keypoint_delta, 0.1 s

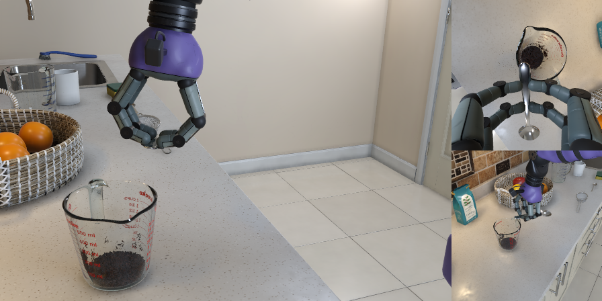R -93 213 601, -17 98 -12, -98 -16 7, 7, tips 18 -13 130, 18 10 130, -18 9 131, -18 -10 131. Camera 374, 0 34 94, 100 0 0

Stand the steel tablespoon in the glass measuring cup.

R485471489483493471498495475t500506497i500490494m500490494r500510494
